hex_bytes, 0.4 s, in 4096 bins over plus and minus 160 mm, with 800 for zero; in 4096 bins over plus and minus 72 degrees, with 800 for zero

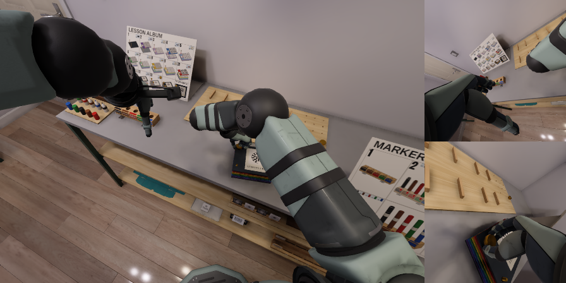R 105 584 452, -1 100 -2, 99 1 17, 18, tips 13 24 104, 20 56 105, 4 54 104, -9 36 47. L -148 305 322, 0 100 0, 21 0 -98, 81, tips 13 10 103, 18 -89 104, 3 -89 105, -11 -90 102. Base. Camera 1457, 0 77 63, 100 0 0

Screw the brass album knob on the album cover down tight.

8037F57F78038068C2F647F27F28058008008008008008008008008007FE8037FF800800800000800800800800800800800800800800800800800800800
